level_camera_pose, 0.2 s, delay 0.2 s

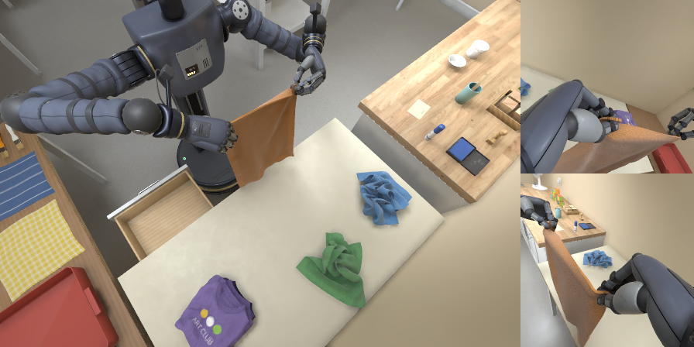R -76 572 355, 27 89 36, 95 -18 -27, 0, tips 15 40 126, 22 53 127, 3 49 125, -13 47 122, -28 49 109. L 118 574 514, -69 26 -68, -70 0 71, 0, tips 18 -40 125, 22 -52 126, 3 -46 124, -13 -47 121, -27 -49 109. Base. Camera 1839, 2 92 38, 100 -2 0
R481643339527589536595482473000t500500500i500500500m500500500r500500500l500500500 L530643379431526432430500571000t500500500i500500500m500500500r500500500l500500500 B500500500

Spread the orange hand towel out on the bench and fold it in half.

Rt505541478i496475488m501490495 Lt502462480i496524489m502507496
